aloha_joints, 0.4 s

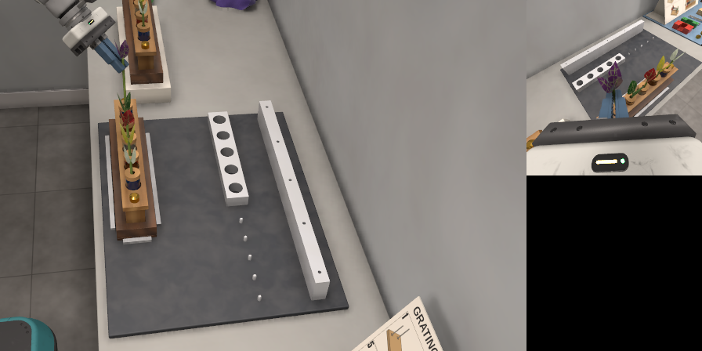R joints -49 22 118 -65 57 129, 499 241 253, 63 -44 -64, -57 -82 0, 4. Torso joints 562. Base. Camera 480 -999 1154, 21 68 -70, 98 -20 9
[-0.849, 0.376, 2.052, -1.136, 1.001, 2.256, 0.04, 0.562, 0.000, 0.000, 0.000]

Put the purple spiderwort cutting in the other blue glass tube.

[-0.848, 0.507, 2.085, -1.240, 0.937, 2.440, 0.00, 0.562, 0.000, 0.000, 0.000]
